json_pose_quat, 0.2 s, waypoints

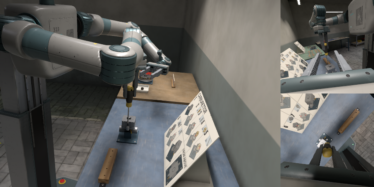R 431 41 253, 0 0 -100, -75 -66 0, 33. L 450 262 286, -17 -99 -3, -99 17 1, 56. Base. Camera 743 -910 660, -25 90 -37, 96 29 6
{"right": {"position": [0.431, 0.041, 0.253], "rotation": [0.001, 0.912, -0.410, 0.000], "gripper": 0.033}, "left": {"position": [0.450, 0.262, 0.286], "rotation": [0.533, 0.465, -0.547, 0.447], "gripper": 0.056}, "base": [0.000, 0.000, 0.000]}

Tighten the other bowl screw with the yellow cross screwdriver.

{"right": {"position": [0.433, 0.042, 0.254], "rotation": [0.001, 0.994, -0.108, 0.000], "gripper": 0.000}}
